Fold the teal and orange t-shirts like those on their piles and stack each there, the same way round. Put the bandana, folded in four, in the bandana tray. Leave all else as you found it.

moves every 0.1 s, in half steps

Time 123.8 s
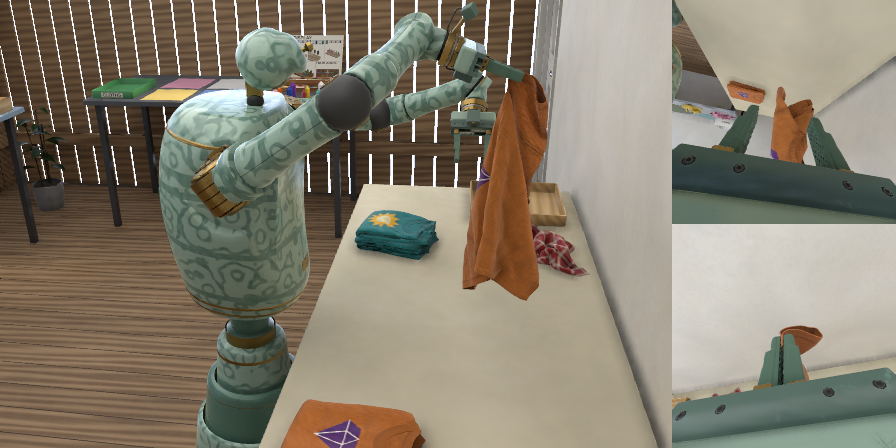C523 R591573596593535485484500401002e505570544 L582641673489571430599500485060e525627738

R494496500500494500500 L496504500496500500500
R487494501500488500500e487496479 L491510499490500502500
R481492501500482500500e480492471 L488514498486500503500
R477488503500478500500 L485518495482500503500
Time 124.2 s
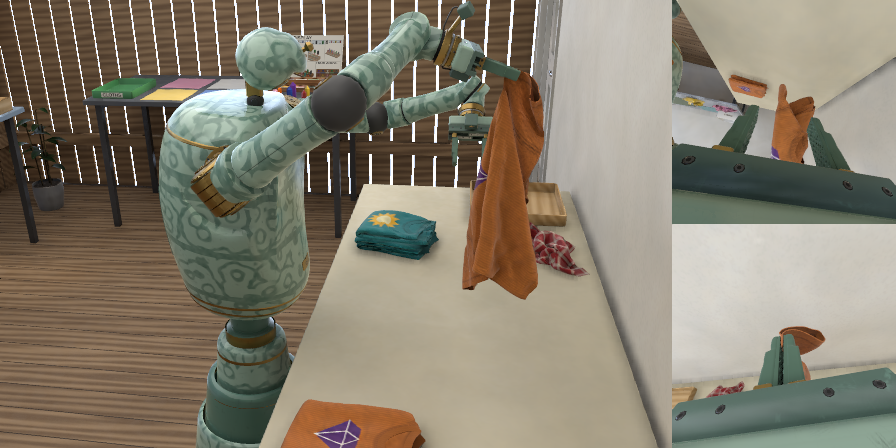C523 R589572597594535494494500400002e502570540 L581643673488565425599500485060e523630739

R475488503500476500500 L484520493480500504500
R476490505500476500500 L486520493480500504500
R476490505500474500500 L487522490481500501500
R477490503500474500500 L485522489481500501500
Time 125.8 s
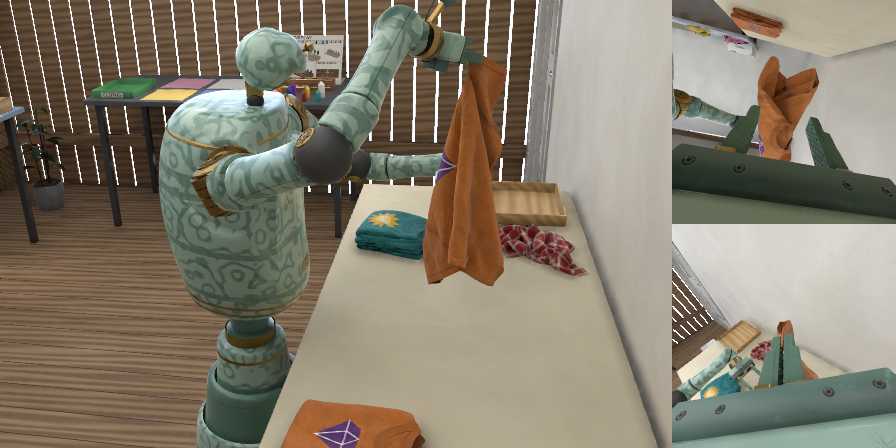C523 R570564599574535557561500421002e496585518 L572664658485512402599500485057e510662733

R477492503500476500500 L489524468482500503500e487544462
R477492503500474500500 L488524466482500503496e486540460
R477492503500474500500 L490524465482500503500e487538458
R475492503500476500500 L490526463482500503500e488538453
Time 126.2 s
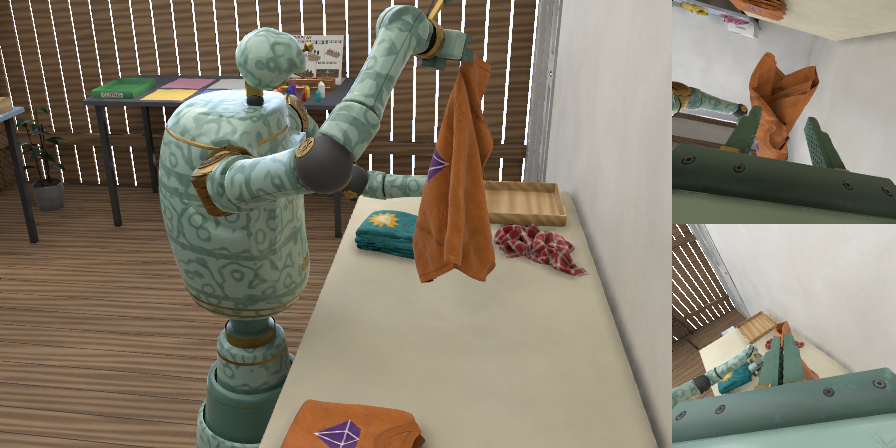C523 R565563600563535570574500433002e496588516 L570670651485498401599500485053e508671724

R477492503500476500500 L488526460484500502500e488536453
R478494504500476500500 L488526460484500502497e488532449
R478492504500476500500 L490526459482500503500e488530449
R478492504500476500500 L492526458484500502500e489526446
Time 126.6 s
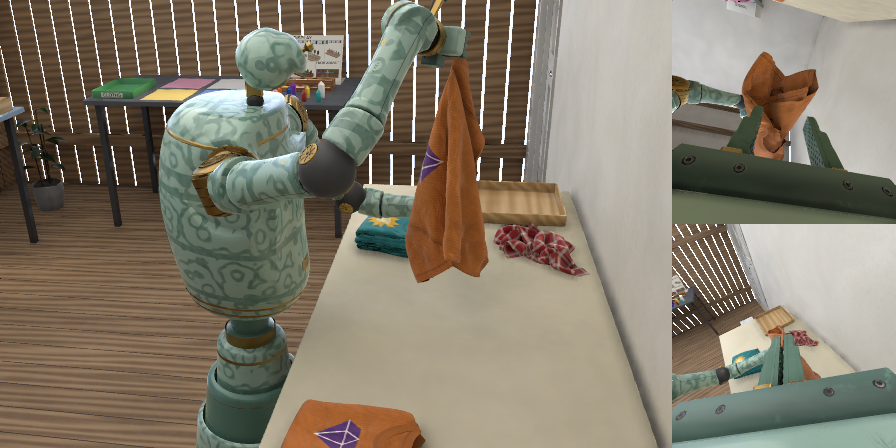C523 R561562600550535580585499447002e498590516 L567676642485485402599500484050e505678713

R484496502500480500500 L493520466488500503500e491520452
R487496501500486500500 L494514474492500501500e492514464
Le495506483
L497500497498500501500
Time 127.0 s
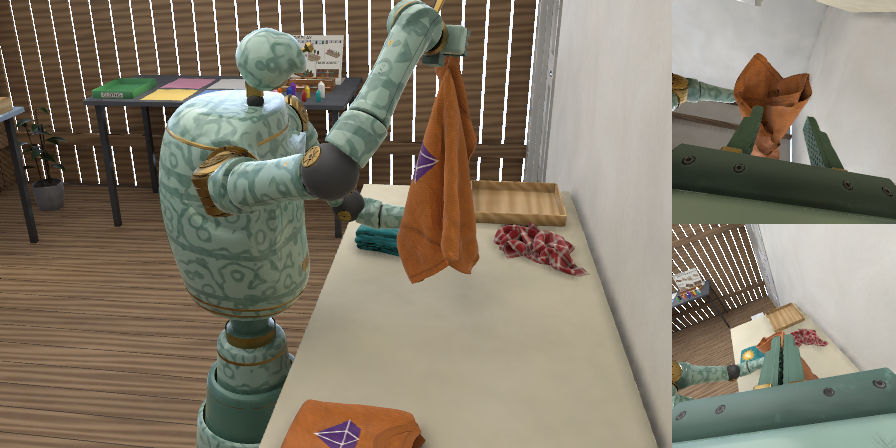C523 R559561600543535583589500455002e499591517 L567678637485480403599500485050e504682705

L498498501
hold
hold
hold
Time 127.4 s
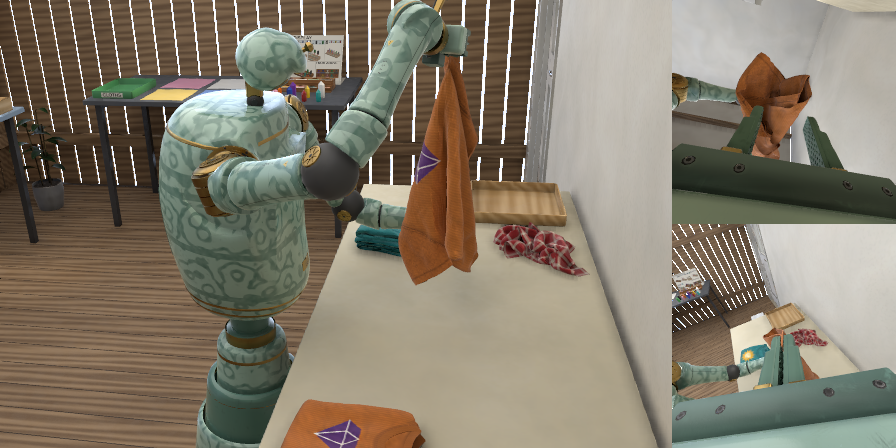C523 R559561600543535583589500454002e499591517 L567678637485479403599500484050e504682705

R498500501 L501498502
hold
R498500501
R498500501
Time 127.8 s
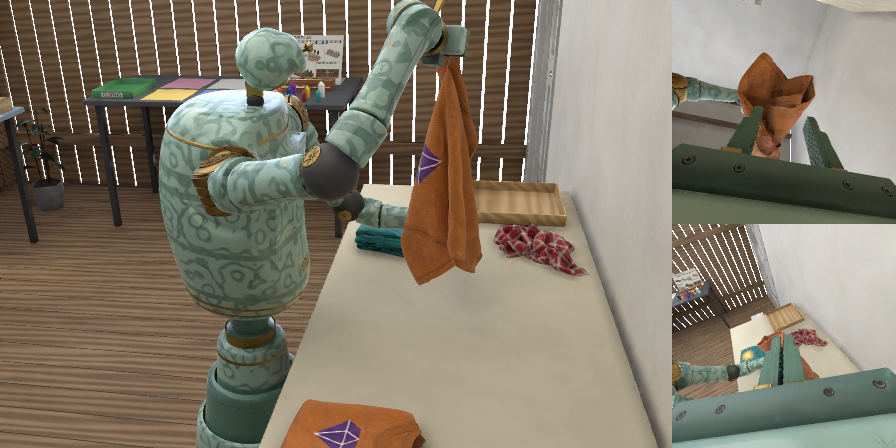C523 R559561601543535583589500454002e499591517 L567678637485479403599500484050e504682705

hold
hold
hold
hold
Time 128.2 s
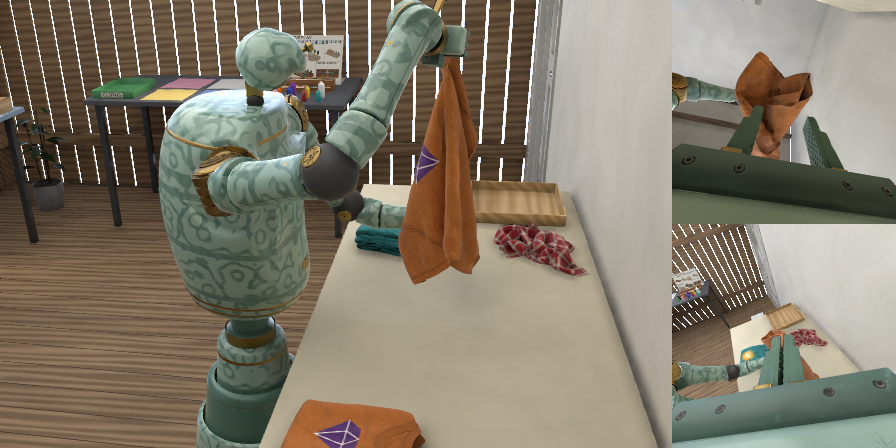C523 R559561601543535583589500454002e499591517 L567678637485479403599500485050e504682705

hold
hold
hold
hold
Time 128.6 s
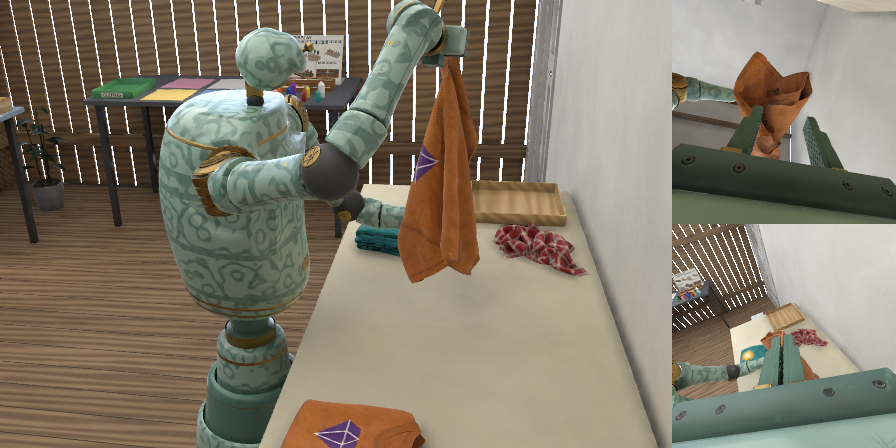C523 R559561601543535583589500454002e499591517 L567678637485479403599500485050e504682705

hold
hold
hold
hold
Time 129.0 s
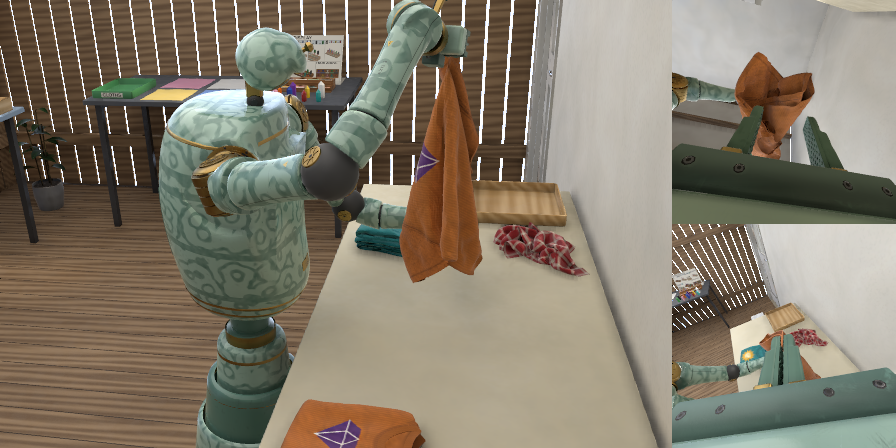C523 R559561601543535583589500454002e499591517 L567678637485479403599500485050e504682705

hold
hold
hold
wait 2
L509502484
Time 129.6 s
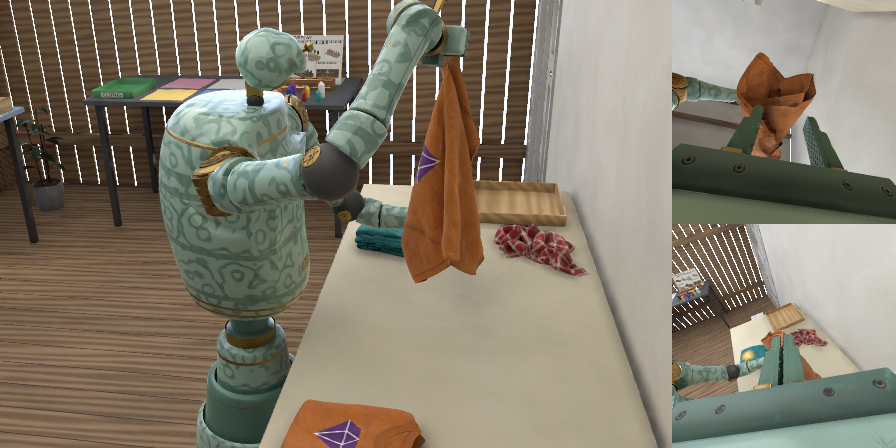C523 R559561601543535583589500454002e499591517 L567678637485479403599500485050e504682705

L521506466502504499504
L532508451502506499500e547478445
L536508440502506499500e554470429
L532508435504508499500e552464425
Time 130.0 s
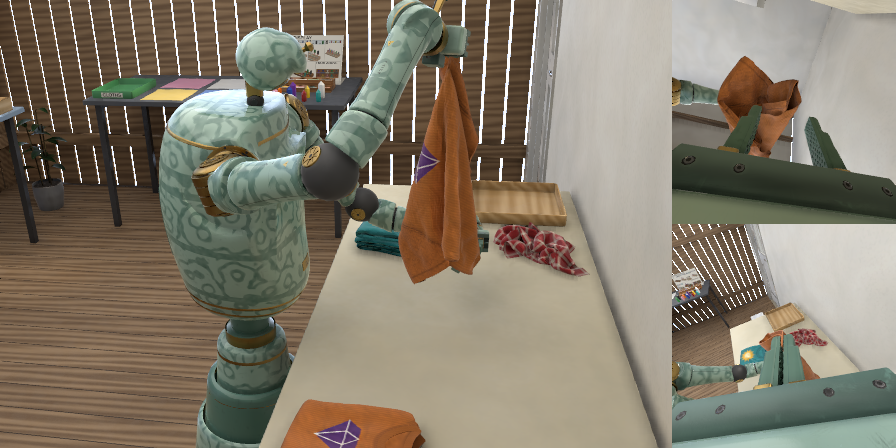C523 R559561601543535583589500454002e499591517 L574680626480480404598500480054e513677694

L525506438504508499504e549458435
L514504443504506500500e536462451
L503500449504504500500
L497498454
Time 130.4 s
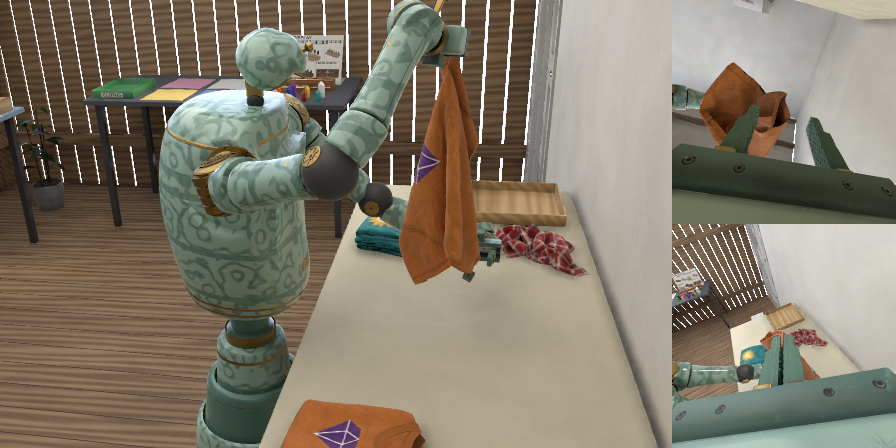C523 R559561601543535583589500454002e499591517 L577681614476482405597500475058e522669682

L496498457
L494496457
L492496458
L490492459
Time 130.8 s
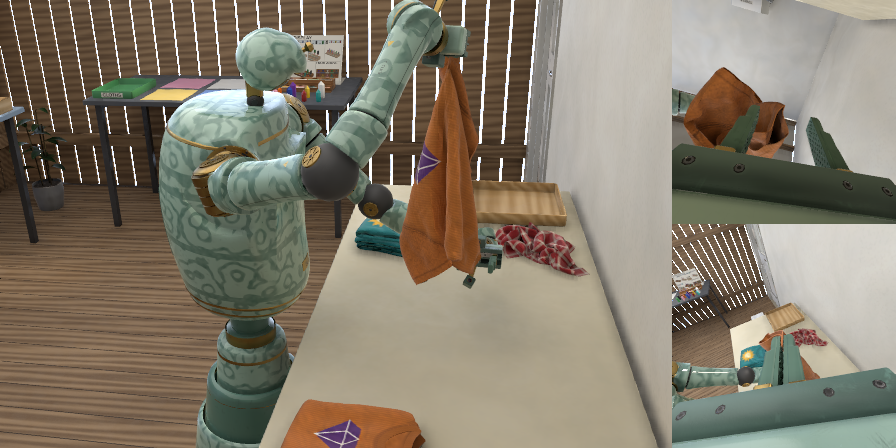C523 R559562601543535583589500454002e499591517 L575680604476482405597500475058e522668677

L488490460
L486490460
L488490464
L491490471
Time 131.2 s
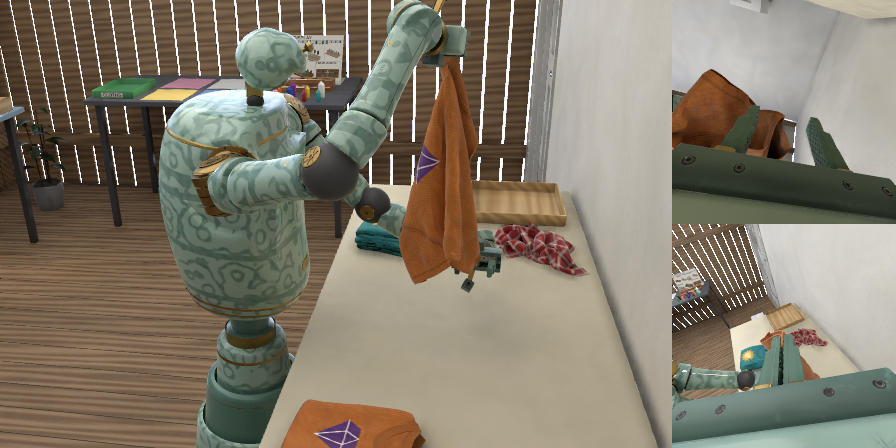C523 R559561601543535583589500454002e499591517 L573678596476482405597500475058e520669673

L493490481
L496494491
hold
hold
hold
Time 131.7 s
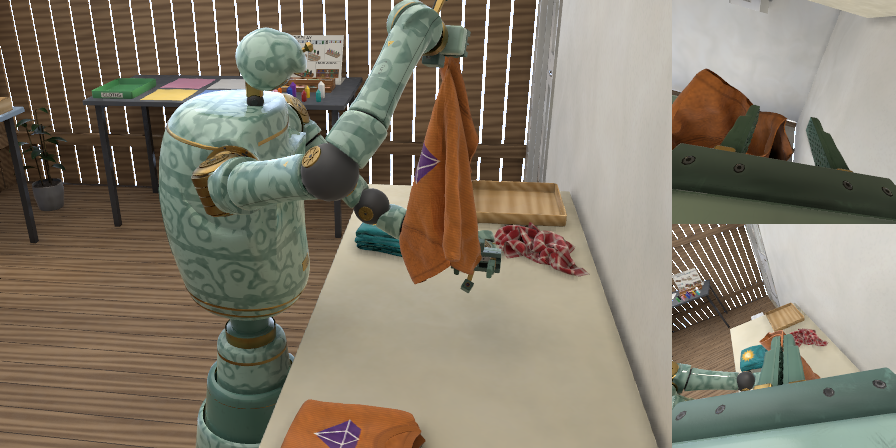C523 R559561601543535583589500454002e499591517 L572677594476483405597500476058e519669672

L496496495500500500488
L496494491500500500474
hold
hold
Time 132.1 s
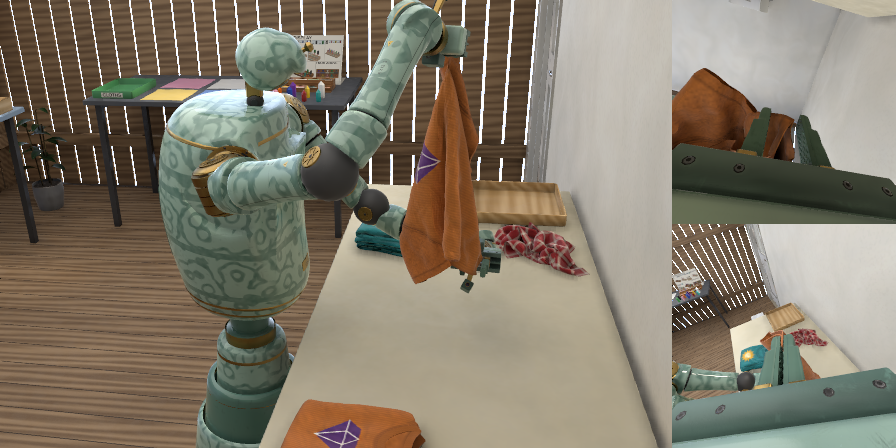C523 R559561601543535583589500454002e499591517 L572676593476483405597500476032e519669671

hold
L498498501500500500486
hold
hold
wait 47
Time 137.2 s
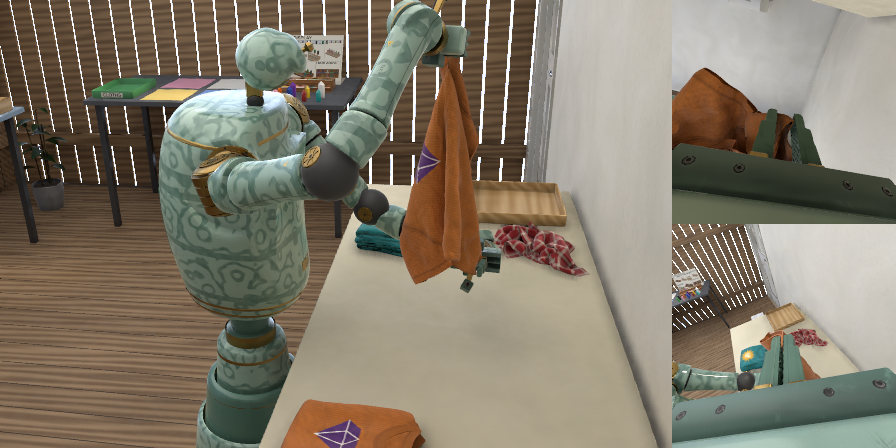C523 R559561601543535583589500454002e499591517 L572676593476483405597500476018e519670671

L498500501499500498491
L498500501499500498491
L500498500500500500495
hold
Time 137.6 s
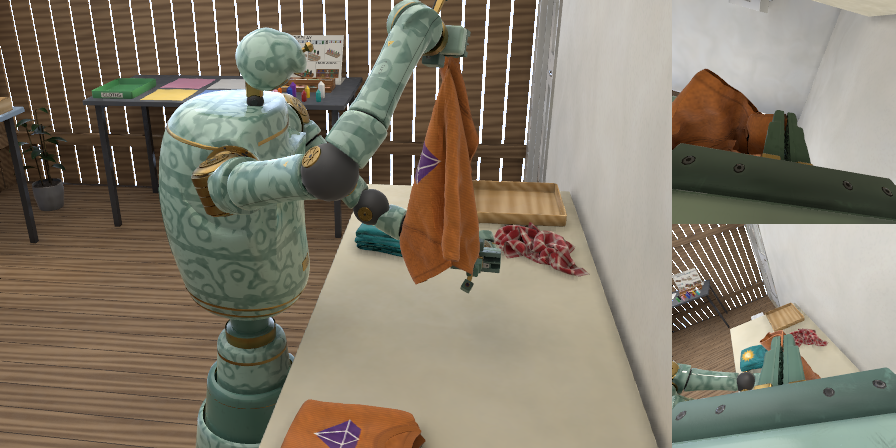C523 R559561601543535583589500454002e499591517 L572676593476482405597500476003e519669671

hold
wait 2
L498500501500500500490
hold
hold
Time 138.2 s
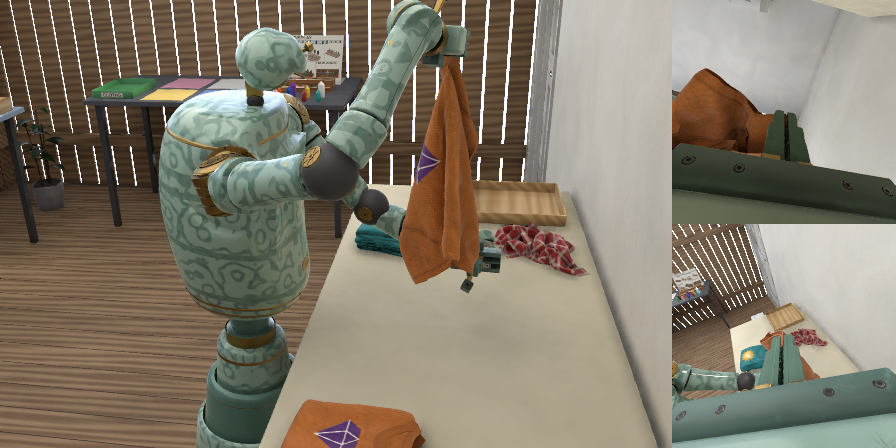C523 R559561601543535583589500454002e499591517 L572676593476482405597500476002e519670671

hold
R497502493500498500500 L500494517502500499500
R495506483500496500500 L502488538506498498500
R494510474498496501500 L501482558510496498500
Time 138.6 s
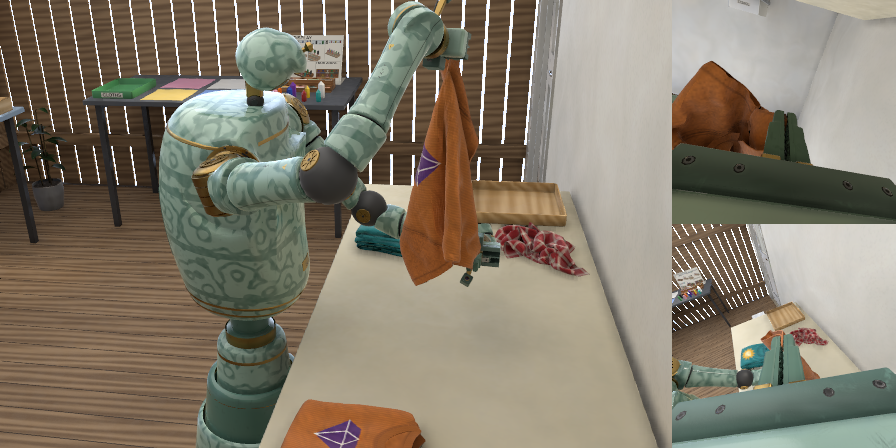C523 R558563598542535584590500456002e498592516 L572675598477486404597500477002e518672674

R492512469496494501500 L501476568510496498500
R491514467496494501500 L500470571510498498500
R493518466498494501500 L501468568510498498500
R493522466499494503500 L501468566510496498500
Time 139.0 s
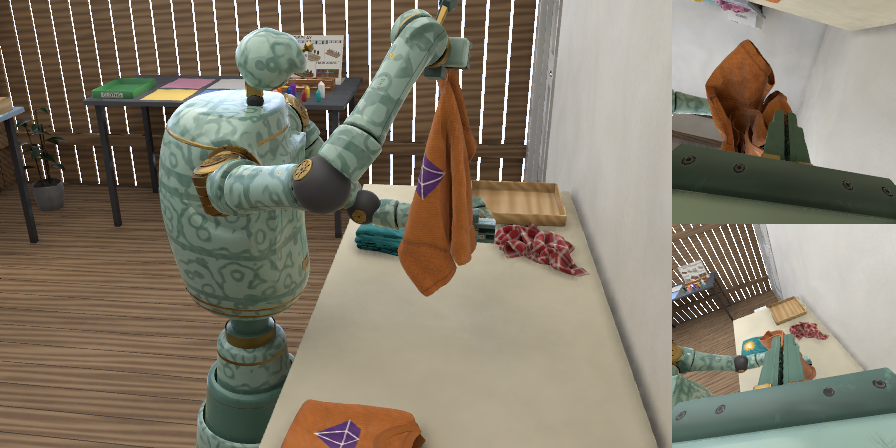C523 R557566591538537585591500459002e495595512 L573669613480495402598501480002e515676687

R492524464499494503500 L500466565511496496500
R493524466496492501500 L498462559511498496500
R493526466496492501500 L498462555510498498500
R495528465496494501500 L498460550510496498500
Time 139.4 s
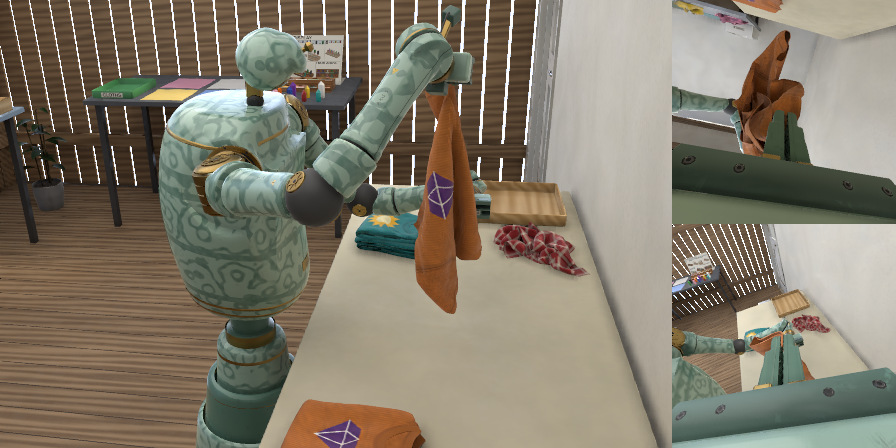C523 R556572583533539586593500464002e493599509 L573661626483504402599500483002e514676699

R495528465498494501500 L497458546512496497500
R493528466498494501500 L496456543512498497500
R493532466498496501500 L494454539512500497500
R493534466498496501500 L495452536514500497500
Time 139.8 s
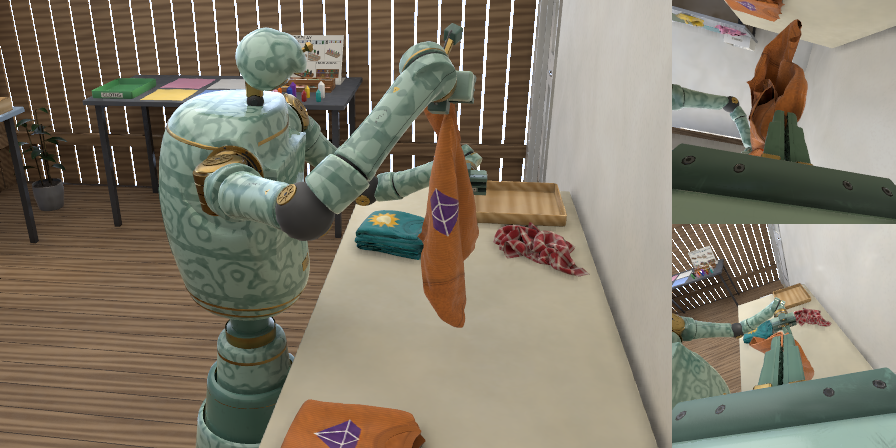C523 R555579575530540586594500467002e489603505 L572651635485514402599500485002e516672710

R494538468498496501500 L494448535514500497500
R494540468498496501500 L494446535514500499500
R492542469498496501500 L494444535514500499500
R493546466496496501500 L494440533514500497500
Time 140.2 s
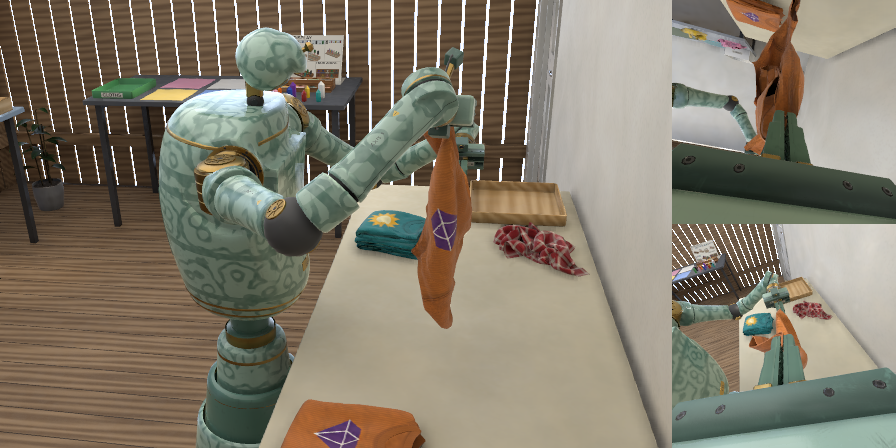C523 R554588568528541587595500469002e484608502 L571640643485525404599500485002e520663719

R493548466496496501500 L493436531514500497500
R494550468498496501500 L494434528514500499500
R494554468498496501500 L493432526514500499500
R494556468498496501500 L493430525514500497500
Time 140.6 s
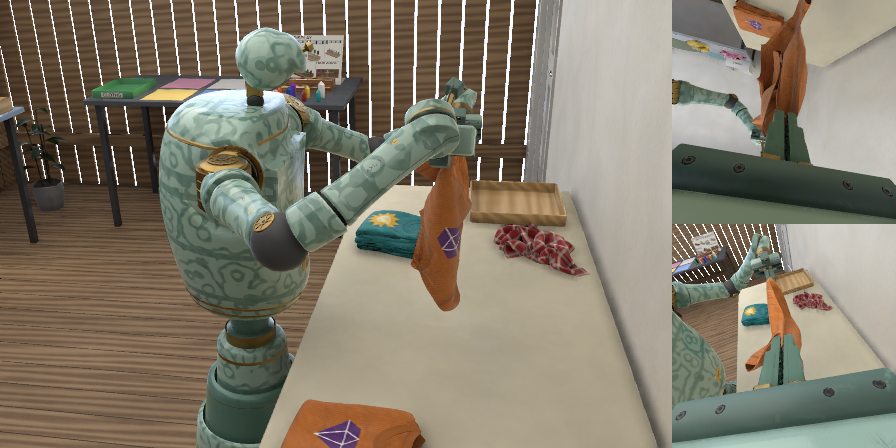C523 R552600561525543587596500472002e479613499 L569625649486535407599500485002e524651726

R494556468498496501500 L492428523514500497500
R494558468498496501500 L490426519514500497500
R494558470498496501500 L491426514512500497500
R495548476498496501500 L491440510510500498500
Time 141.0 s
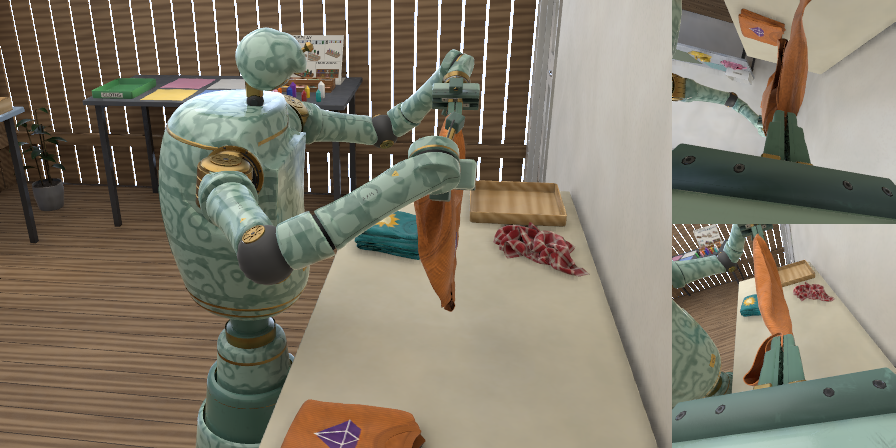C523 R551613554523544587597500474002e474618496 L567610652487544411599500485002e529637729

R496534484 L494458507508500499500
R499516492 L497478503
R499504498 L499492503
hold
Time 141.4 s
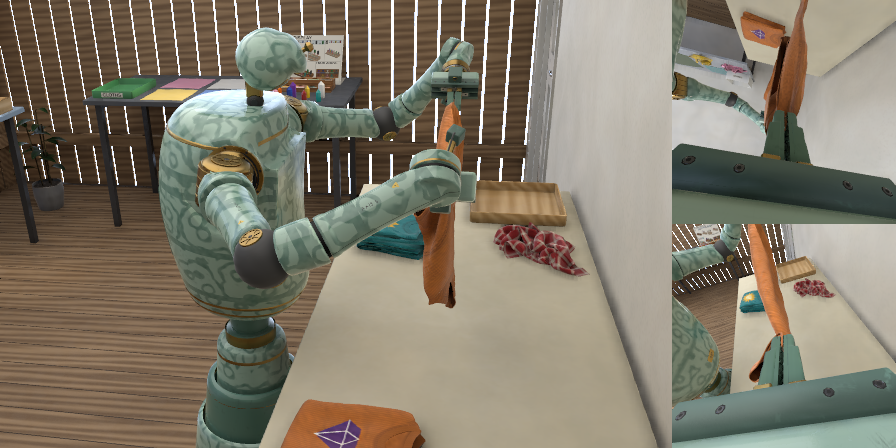C523 R551616553522544587597500475002e473619496 L567606653487547413599500485002e530631729

hold
hold
hold
hold
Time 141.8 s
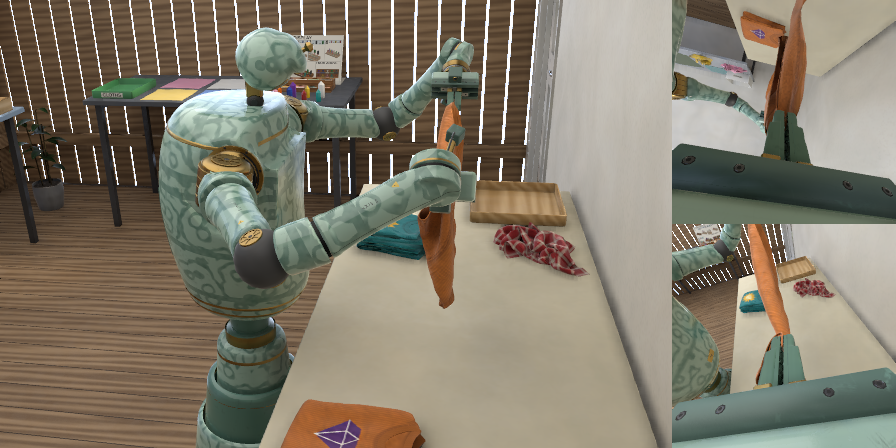C523 R551616553522544587597500475002e473619496 L567606653487547413599500485002e530631729

hold
hold
hold
hold
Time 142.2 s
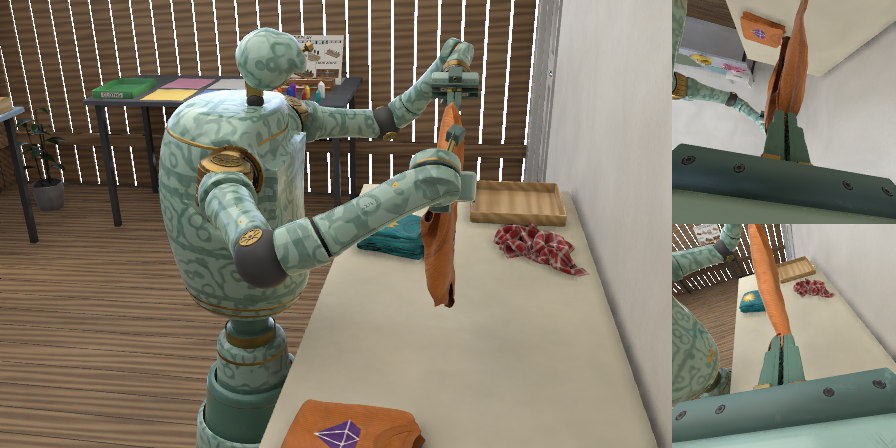C523 R551616553522544587597500475002e473619496 L567606653487547413599500485002e530631729

hold
hold
hold
hold
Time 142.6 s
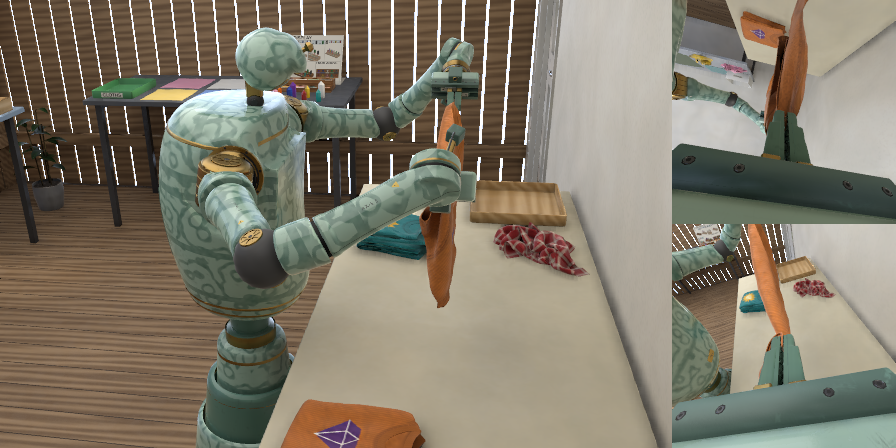C523 R551616553522544587597500475002e473619496 L567606653487547413599500485002e530631729

hold
hold
hold
hold
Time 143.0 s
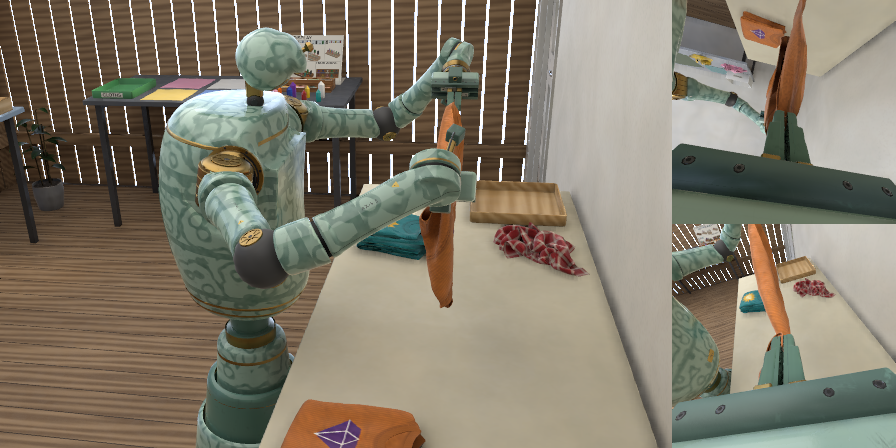C523 R551616553522544587597500475002e473619496 L567606653487547413599500485002e530631729

hold
hold
hold
hold
hold
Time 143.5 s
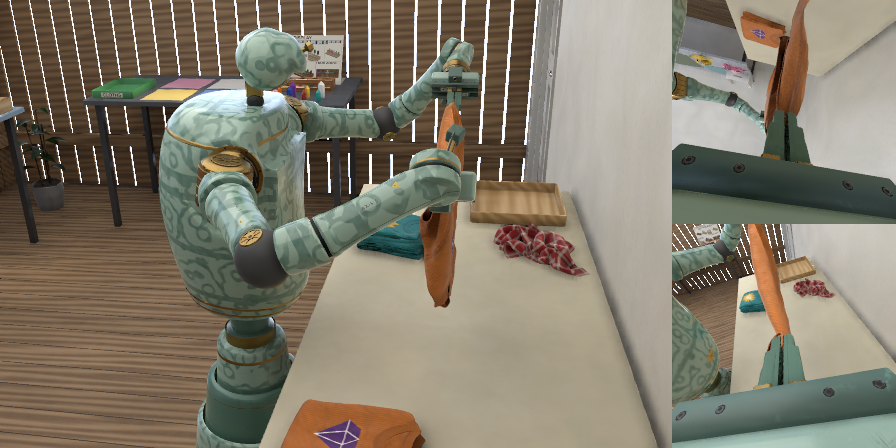C523 R551616553522544587597500475002e473619496 L567606653487547413599500485002e530631729

hold
hold
hold
hold
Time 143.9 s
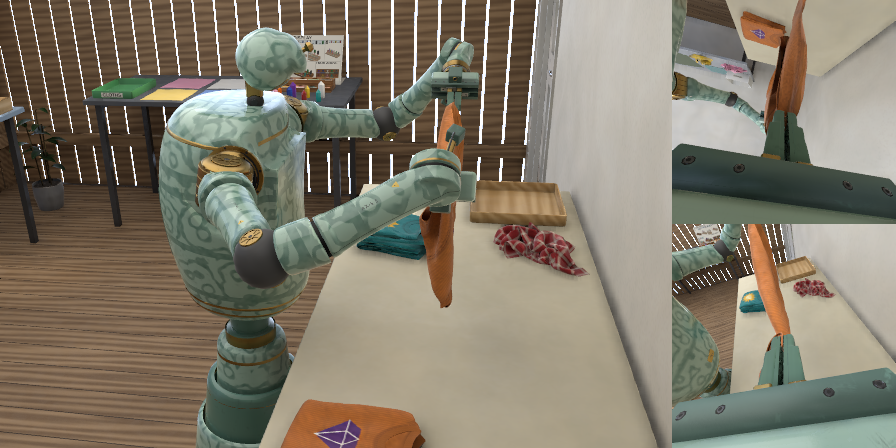C523 R551616553522544587597500475002e473619496 L567606653487547413599500485002e530631729

hold
hold
hold
hold
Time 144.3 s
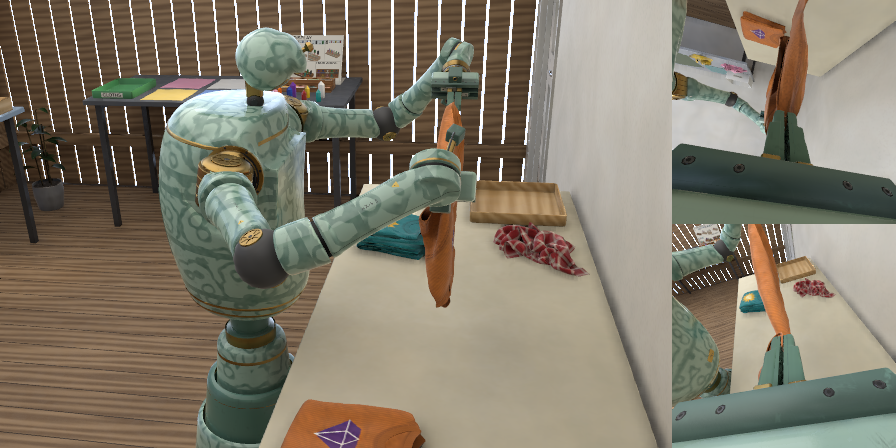C523 R551616553522544587597500475002e473619496 L567606653487547413599500485002e530631729

hold
hold
hold
hold
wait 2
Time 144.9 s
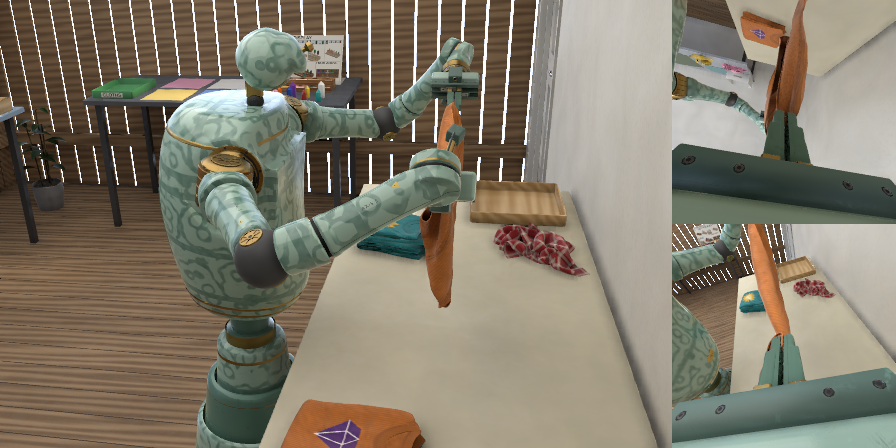C523 R551616553522544587597500475002e473619496 L567606653487547413599500485002e530631729

hold
hold
R498508501504500499500 L497484493502500499500
R498520501506500498500 L496468484504500499500
R499532503509502496500 L496454478506500500500
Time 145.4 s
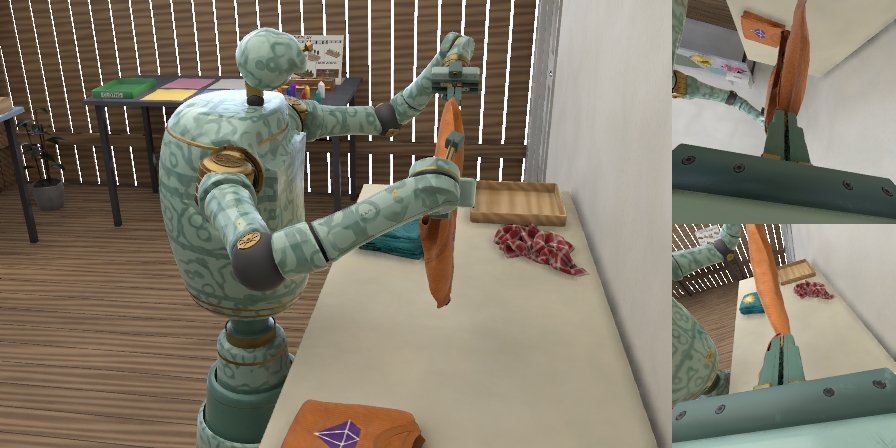C523 R551619553523541588597500475002e472620496 L566602651487549414599500485002e532628728

R500538504511502496500e476518494 L495446472506500500500
R501542508514502497500e479516496 L494442470506500498500
R502542510514504497500 L494444470507498497500
R501544513514504497500 L495448472508498499500
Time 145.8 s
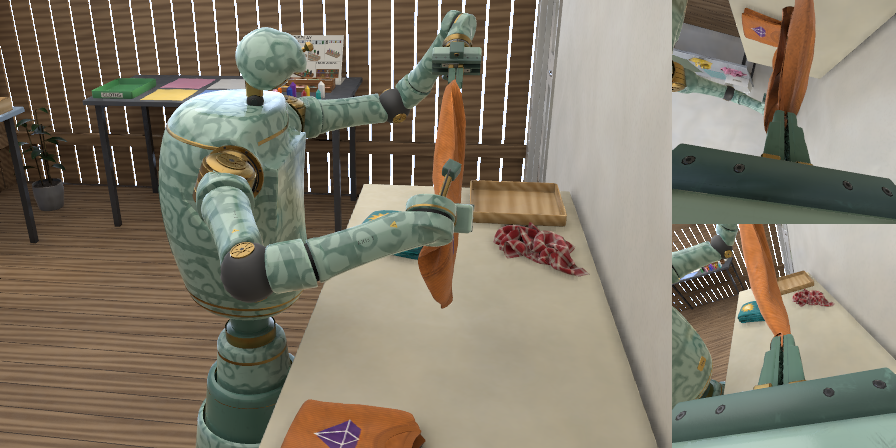C523 R552628555527532591596500472002e467624495 L566590644487554417599500485002e536617722

R501544514513502495500 L493448471506500500500
R502546516511502496500 L493452471506500498500
R503546518507502497500 L494454470
R503546523504500499500 L494458470502498499500
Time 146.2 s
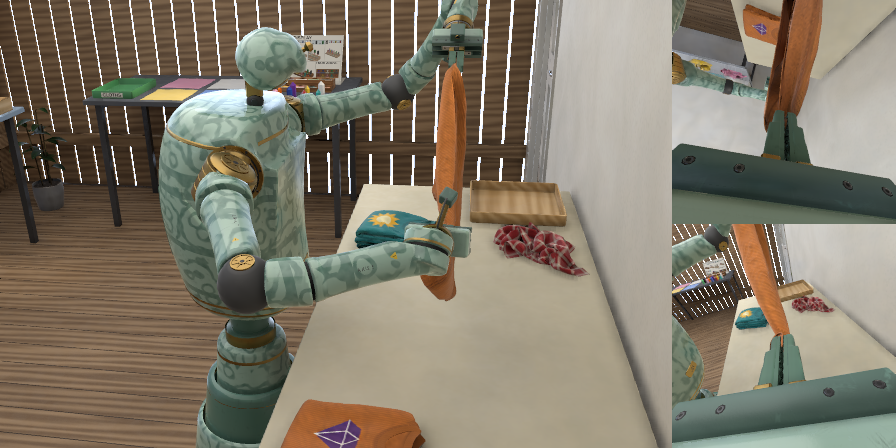C523 R552638559529524593596500471002e466629495 L564580637487557419599500484002e538606715

R505546528502500499500 L494458468
R504548533 L494460468
R504550537 L494462468e505472464
R506550543 L494466468
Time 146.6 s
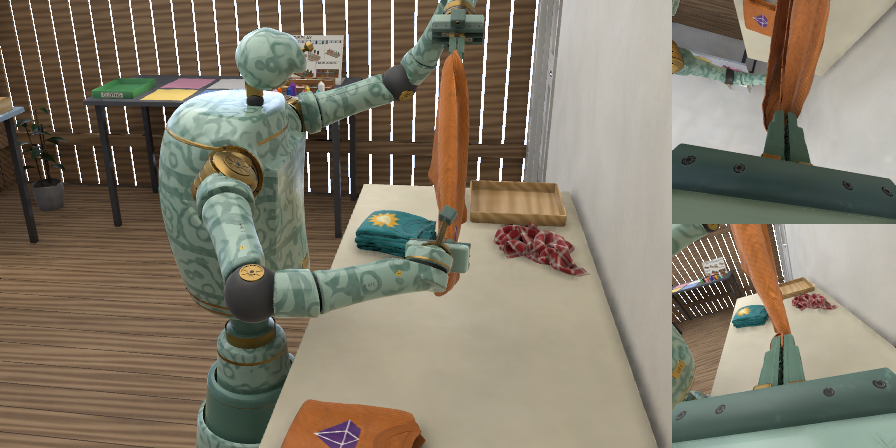C523 R553649566529524593596500471002e468634497 L563572630487558419599500485002e539598708

R507548545 L494468470
R504538537 L495474476
R501528525500500500540 L496484484
R501514513500500500540 L497490493
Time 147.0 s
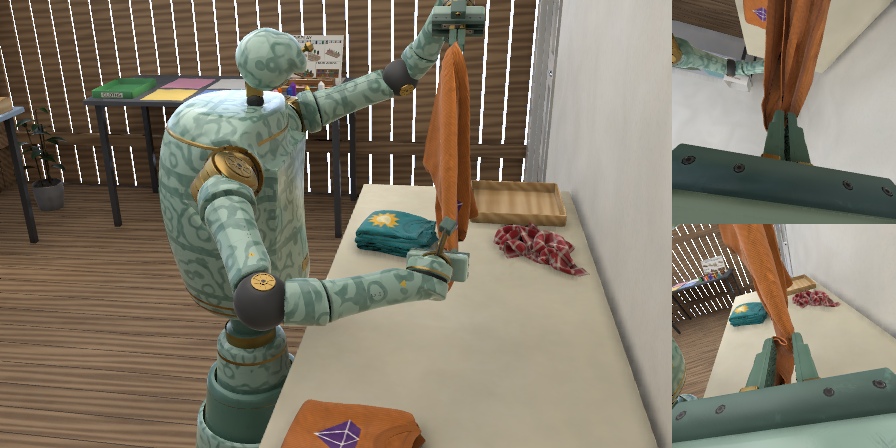C523 R554657573528523593596500471036e470639499 L562567626488558419599500485002e539594702

R500504504498500501530
hold
hold
hold
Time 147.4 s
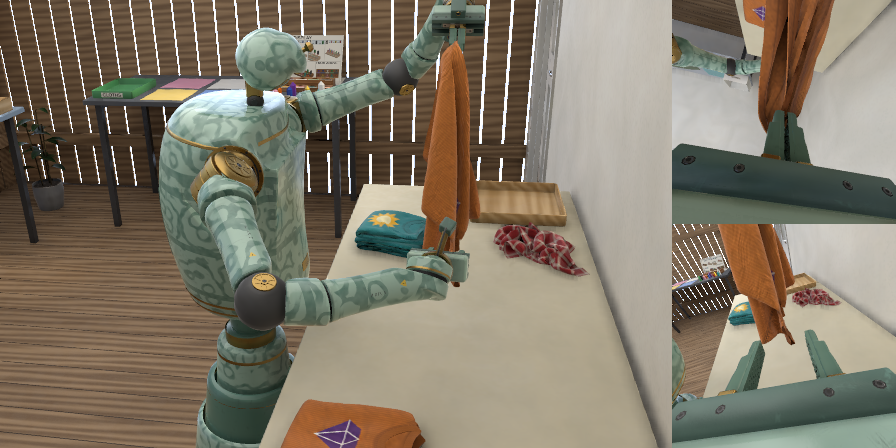C523 R554657574528524593596500471050e471640499 L563567626488557419599500485002e539593702

R499498498
R492496490
R485494478
R476494467
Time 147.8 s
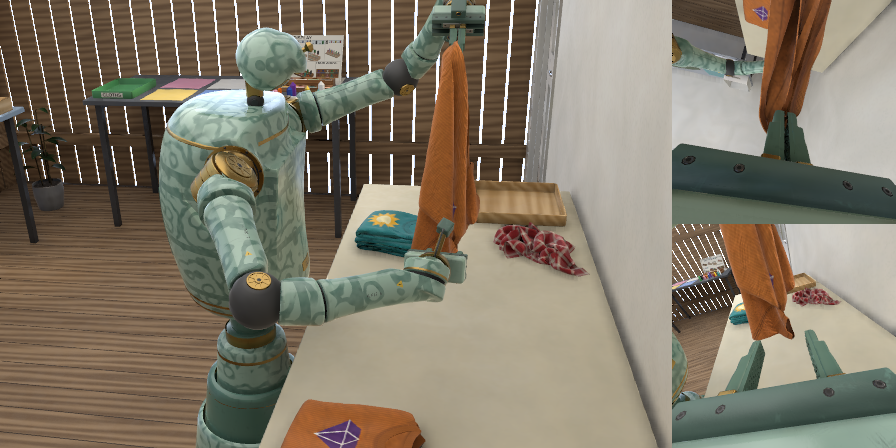C523 R553656570529524593596500471050e469639498 L563567626488557419599500485002e539593702

R470492458
R470492456
R470492458502500499500
R474494467
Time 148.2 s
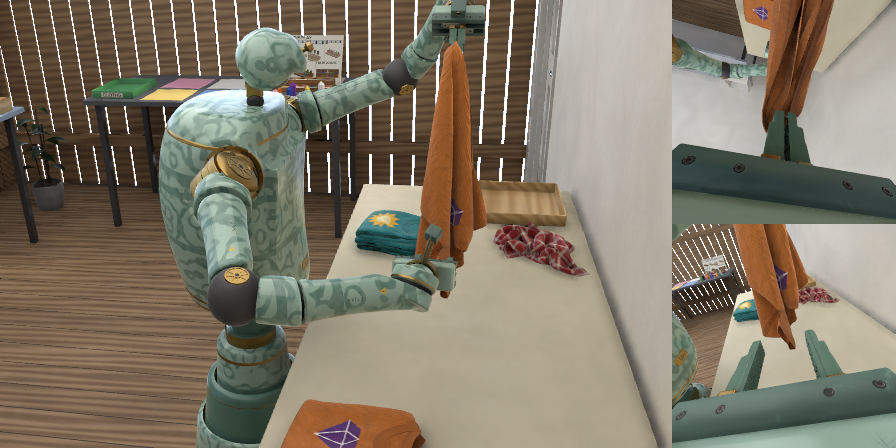C523 R546655561529524593595499470050e461635495 L563567626488557419599500485002e539594702

R482494477
R491496488
hold
hold
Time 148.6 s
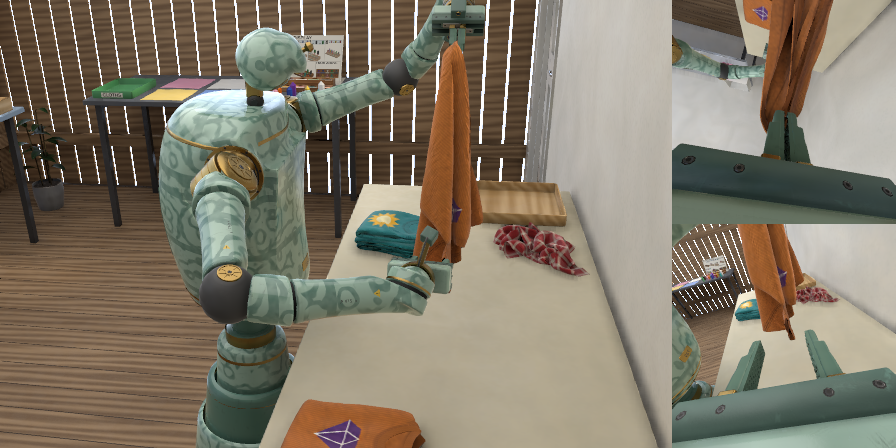C523 R545654559529524593596500470050e458633494 L563567626488557419599500485002e539593702

hold
hold
hold
hold
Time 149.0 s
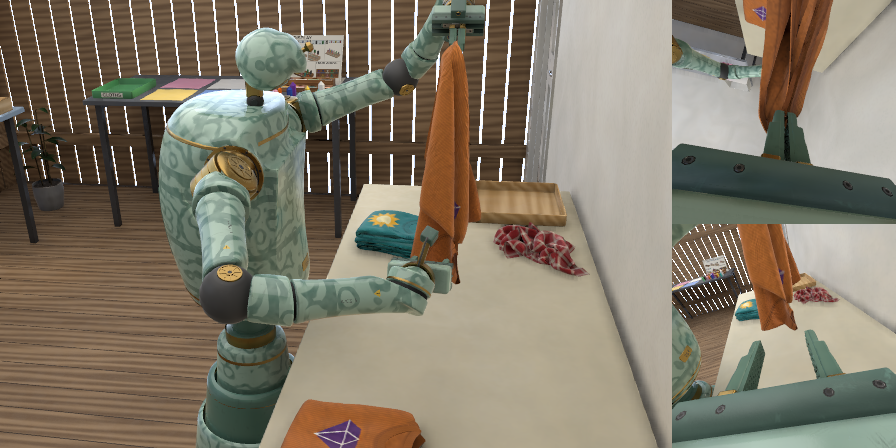C523 R545654559529524593596500471050e458633494 L563567626488557419599500485002e539593702

hold
hold
hold
hold
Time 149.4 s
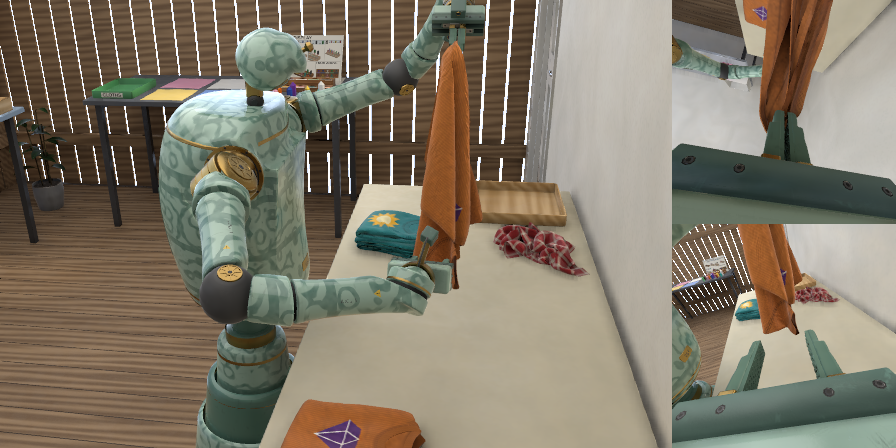C523 R545654559529524593596500471050e458633494 L563567626488557419599500485002e539593702

hold
hold
hold
hold
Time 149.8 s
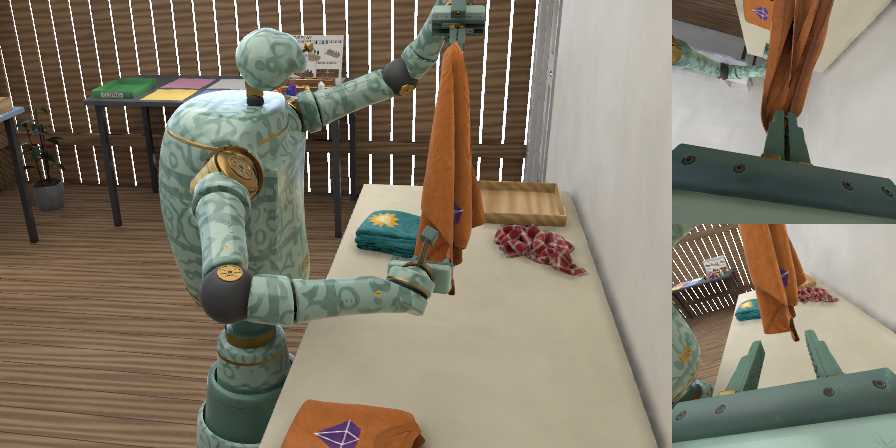C523 R545654559529524593596500471050e458633494 L563567626488557419599500485002e539593702

hold
hold
hold
hold
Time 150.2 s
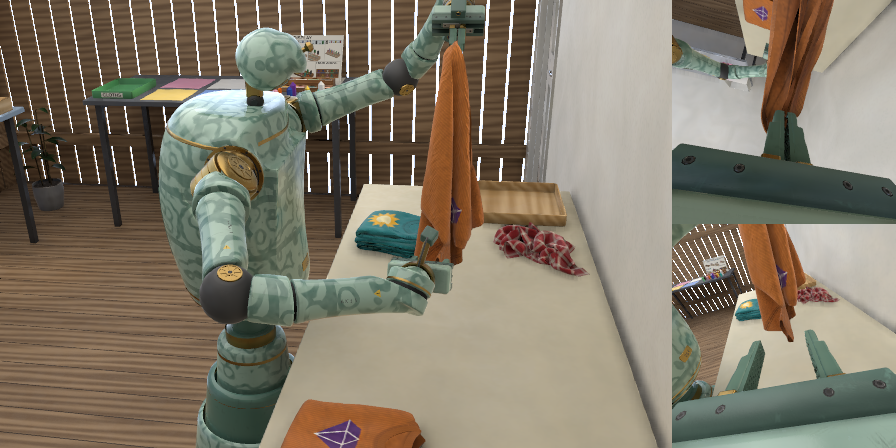C523 R545654559529524593596500471050e458633494 L563567626488557419599500485002e539593702

hold
hold
hold
hold
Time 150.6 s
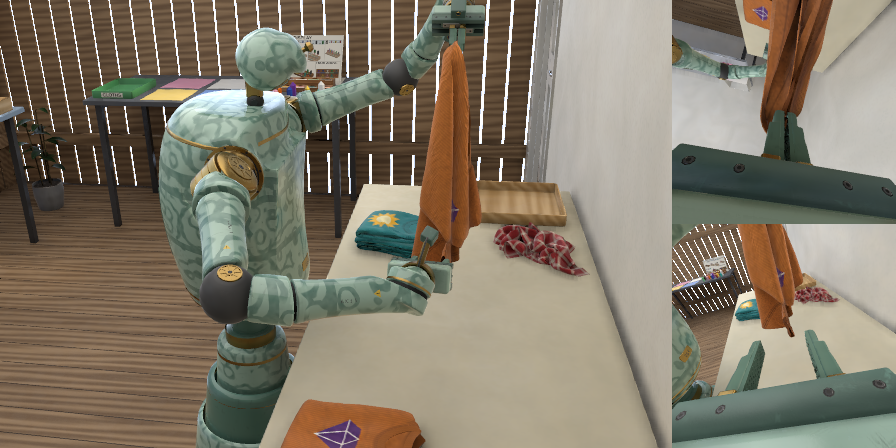C523 R545654559529524593596500471050e458633494 L563567626488557419599500485002e539593702

hold
hold
hold
hold
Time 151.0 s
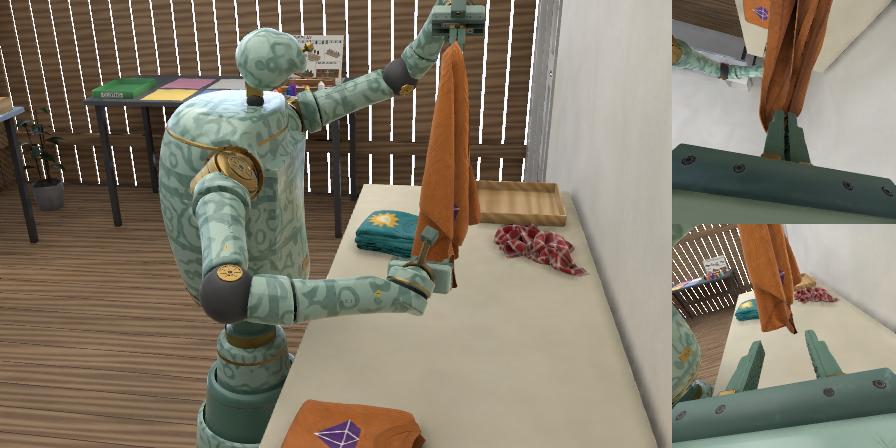C523 R545654559529524593596500471050e458633494 L563567626488557419599500485002e539593702

hold
hold
hold
hold
